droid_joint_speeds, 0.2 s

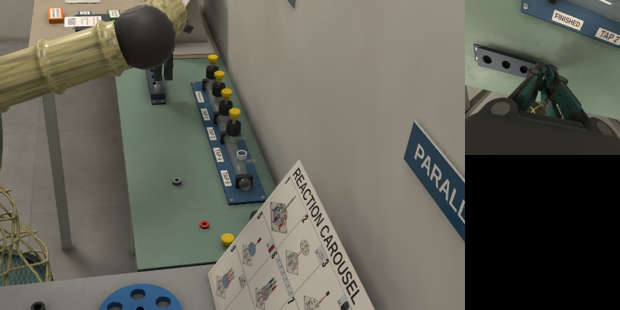R joints 111 4 79 100 -70 -78 83, 582 248 77, 0 0 -100, 14 -99 0, 6. Torso joints 471. Camera 616 -1268 881, 9 81 -58, 100 -7 7

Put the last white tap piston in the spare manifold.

[0.07, 0.02, 0.06, -0.03, 0.08, -0.07, -0.04, 1.00, 0.000]
